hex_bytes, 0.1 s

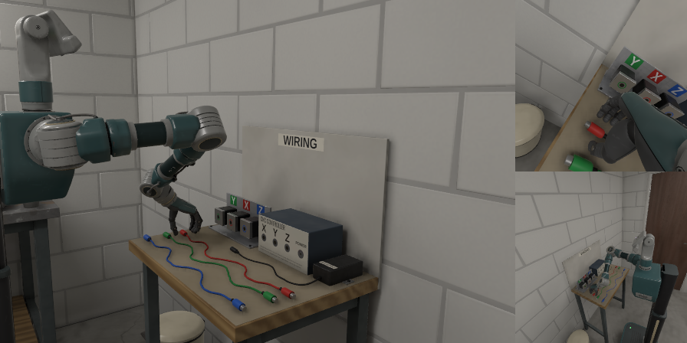R -250 437 1396, -1 99 15, 82 -8 56, 44, tips 15 17 124, 21 77 126, 4 76 125, -13 77 122, -28 78 109. Base. Camera 459, 0 16 99, 100 -1 0

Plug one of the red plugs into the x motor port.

7F98067D98008008008BB800800800800800800800800800800800800800800800800800800
